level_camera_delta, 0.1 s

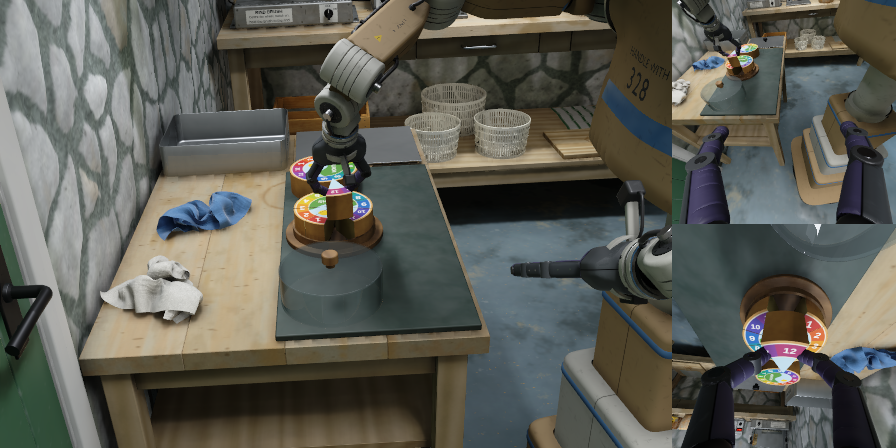R -23 569 1194, -7 88 48, -99 1 -17, 28, tips 0 -22 146, 0 22 146. L 269 459 723, -10 51 85, 99 4 10, 126, tips 0 75 146, 0 -74 147. Base. Camera 707, -2 47 88, 100 4 0

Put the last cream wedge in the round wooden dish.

R497504496500502501486t500509497i500486496 L500500501 B500500500
